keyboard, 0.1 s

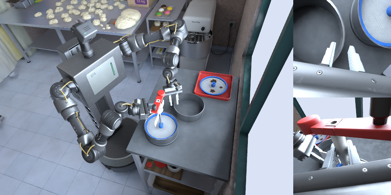R -21 831 669, 96 21 17, 17 0 -98, 23. L 66 972 813, 6 93 -37, -99 0 -17, 30. Camera 1066, -8 74 67, 99 11 0

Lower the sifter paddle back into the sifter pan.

R> d1 f3 x12
